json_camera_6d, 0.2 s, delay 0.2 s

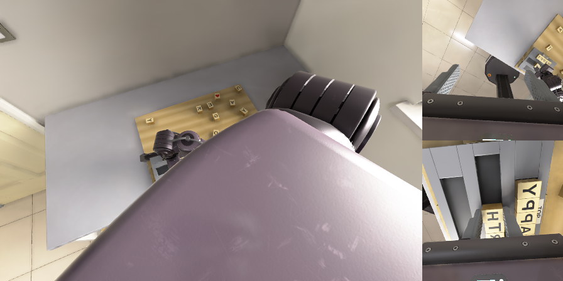R -145 95 752, -2 41 91, -39 -84 37, 33. L -500 3 239, 0 45 90, 64 -69 34, 110. Base. Head -50 64. Camera 759, 0 -44 -90
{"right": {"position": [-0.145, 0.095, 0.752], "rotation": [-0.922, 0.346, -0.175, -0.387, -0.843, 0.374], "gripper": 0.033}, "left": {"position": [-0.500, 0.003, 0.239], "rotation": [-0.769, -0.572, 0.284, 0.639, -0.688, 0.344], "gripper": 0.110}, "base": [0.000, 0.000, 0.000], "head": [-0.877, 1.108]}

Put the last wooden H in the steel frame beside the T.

{"right": {"position": [-0.145, 0.095, 0.754], "rotation": [-0.922, 0.347, -0.174, -0.388, -0.829, 0.404], "gripper": 0.020}, "left": {"position": [-0.501, 0.004, 0.239], "rotation": [-0.769, -0.573, 0.283, 0.639, -0.688, 0.344], "gripper": 0.110}, "base": [0.000, 0.000, 0.000], "head": [-0.875, 1.109]}
